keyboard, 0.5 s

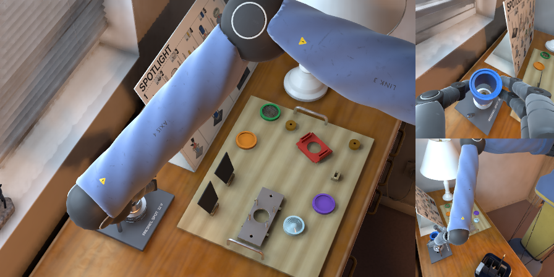R -207 1281 818, -4 72 69, 100 -1 7, 53, tips 0 -38 176, 15 37 178, -15 38 178. Base. Camera 2222, -1 81 58, 100 1 0

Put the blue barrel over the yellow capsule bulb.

> f17 s1 x14
